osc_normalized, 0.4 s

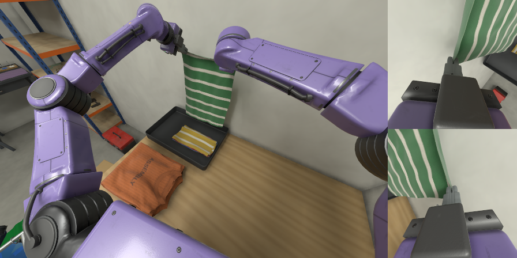R 679 98 1336, 90 10 -43, 43 -8 90, 2. L 722 321 1333, 79 -15 -59, -58 11 -81, 2. Base. Head 22 48. Camera 122 29 1531, 62 25 -74, 37 -93 0

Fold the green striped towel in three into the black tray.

[-0.001, -0.001, -0.249, 0.000, 0.000, 0.000, 0.99, 0.000, -0.001, -0.247, 0.000, 0.000, 0.000, 1.00, 0.000, 0.000, 0.000, 0.000, 0.000]
